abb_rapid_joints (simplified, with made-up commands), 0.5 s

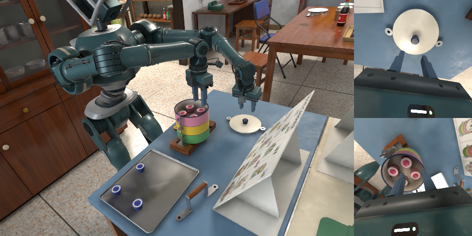R joints 107 1 -105 76 -69 82 0, 463 54 205, -1 -1 -100, 94 -34 0, 42. L joints 89 27 -103 64 -97 87 -53, 583 254 92, 0 26 -96, -100 0 0, 44. Torso joints 349. Base. Camera 899 -582 667, -55 61 -57, 79 61 -11
T_ROB_R: MoveAbsJ [107.4,1.5,-104.5,75.9,-69.4,82.1,0.2], v10, fine, tool0;
T_ROB_R: g_MoveTo 42.0;
T_ROB_L: MoveAbsJ [89.2,27.4,-103.2,63.7,-96.8,86.9,-52.5], v10, fine, tool0;
T_ROB_L: g_MoveTo 44.3;
Set_torso [348.7];
Set_base [0.0,0.0,0.0];

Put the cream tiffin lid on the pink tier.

T_ROB_R: MoveAbsJ [106.6,13.7,-106.3,75.8,-76.8,86.3,-50.9], v300, fine, tool0;
T_ROB_R: g_MoveTo 101.5;
T_ROB_L: MoveAbsJ [87.2,25.6,-103.4,62.4,-97.3,85.1,-51.6], v50, fine, tool0;
